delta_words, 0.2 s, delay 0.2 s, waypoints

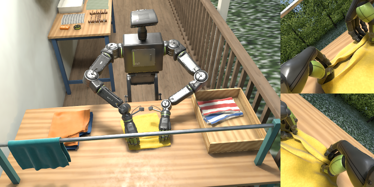R -61 1289 1010, 14 99 1, 25 -3 -97, 29, tips 15 24 125, 21 68 126, 4 69 125, -12 65 122, -28 67 110. L 94 1291 1021, -10 87 -48, 9 48 87, 4, tips 18 -35 125, 21 -54 126, 4 -53 126, -13 -47 122, -28 -49 109. Base. Camera 2119, -2 66 75, 100 3 0

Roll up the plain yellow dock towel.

R right 0 tipaway 0 close 4t500507500i500497500m500498500r500499500l500498499 L up 1 away 1 close 4t500480493i499513495m501507496r500500500l500500500 B500500500
